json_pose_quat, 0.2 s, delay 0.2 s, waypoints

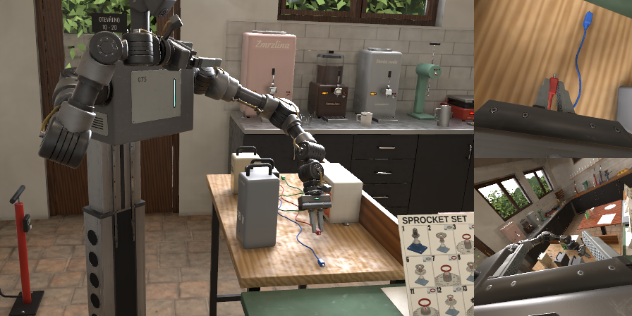R 451 -119 663, 5 100 -7, 96 -7 -28, 110. L 575 367 42, 40 -30 -87, -61 -80 0, 15. Base. Camera 1380 -1087 757, -61 74 -27, 77 64 4
{"right": {"position": [0.451, -0.119, 0.663], "rotation": [0.536, -0.597, -0.422, -0.422], "gripper": 0.110}, "left": {"position": [0.575, 0.367, 0.042], "rotation": [0.082, 0.915, -0.308, 0.246], "gripper": 0.015}, "base": [0.000, 0.000, 0.000]}

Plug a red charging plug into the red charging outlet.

{"right": {"position": [0.450, -0.120, 0.663]}, "left": {"position": [0.571, 0.380, 0.070], "rotation": [0.046, 0.950, -0.170, 0.259], "gripper": 0.000}}
